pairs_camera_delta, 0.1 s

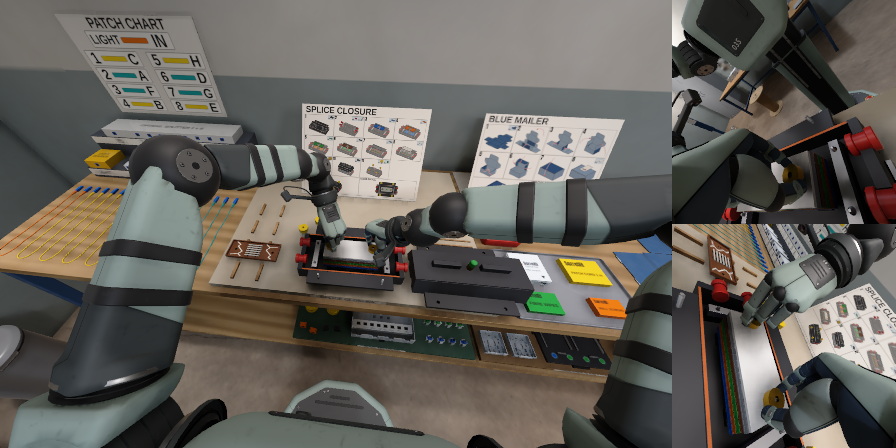R 98 63 590, 0 66 75, -47 -66 58, 10, tips 13 24 104, 13 55 105, 6 38 53, -9 36 47. L -15 53 597, 1 65 76, -43 -68 59, 9, tips 14 -25 104, 13 -57 105, 5 -38 53, -8 -35 47. Base. Head 6 49. Camera 583, 0 -66 -75

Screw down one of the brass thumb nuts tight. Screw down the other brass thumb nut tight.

R: position x=+0 y=+0 z=+1 rotation rx=-0.2 ry=+15.7 rz=+17.5 grip=-10 thumb thumb_x=+1 thumb_y=+11 thumb_z=-3 index index_x=+2 index_y=-13 index_z=-4 middle middle_x=+0 middle_y=+0 middle_z=+0 ring ring_x=+0 ring_y=+0 ring_z=+0 | L: position x=+1 y=+1 z=+1 rotation rx=-0.1 ry=+13.9 rz=+16.7 grip=-9 thumb thumb_x=-2 thumb_y=-11 thumb_z=-4 index index_x=+1 index_y=+11 index_z=-3 middle middle_x=+0 middle_y=+0 middle_z=+0 ring ring_x=+0 ring_y=-1 ring_z=-1 | base forward=+0 left=+0 turn_left=+0.0
